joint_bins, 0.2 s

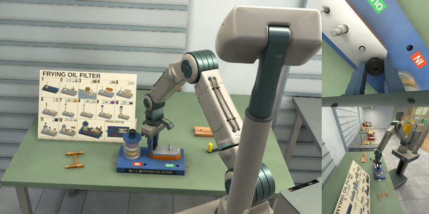R joints -3 47 4 96 -5 38 -20, 599 62 83, -1 0 -100, -51 86 0, 27. Torso joints 599. Base. Camera -513 563 1060, 76 -36 -54, -41 -91 4

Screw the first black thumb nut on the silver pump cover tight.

128 128 128 128 128 128 128 99 128 128 128 128
